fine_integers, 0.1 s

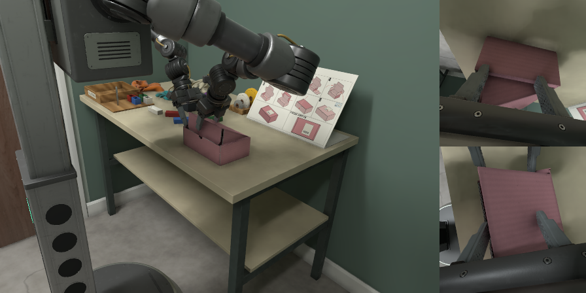R 412 23 108, 9 51 -86, 98 9 16, 71. L 416 122 82, 5 -54 -84, 100 9 0, 72. Base. Camera -177 -891 521, 52 74 -42, 83 -56 3
41242,2332,10764,-18295,-21010,-6653,7128,41555,12242,8225,17979,19680,-5288,7162,0,0,0

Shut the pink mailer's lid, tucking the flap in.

40695,2200,10158,-18289,-20702,-6060,8628,41473,12183,7245,18053,19827,-5246,7169,6,0,-2
